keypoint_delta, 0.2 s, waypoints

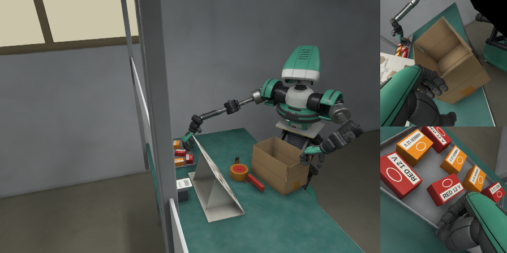R -46 1002 1637, 20 98 5, -95 20 -24, 0, tips 15 38 123, 18 50 123, 5 50 125, -13 49 122, -27 49 110. L 571 803 1120, -1 100 0, 51 0 -86, 40, tips 15 -19 124, 21 -74 126, 4 -74 125, -12 -75 121, -27 -77 110. Base. Camera 1021, -2 45 89, 100 5 0

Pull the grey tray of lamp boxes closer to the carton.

R533500506502499499502499499t505532483i502486493m499491495r502494497l500501500 L501499501502501495497501503t500500500i500500500m500499500l500500500 B500500500
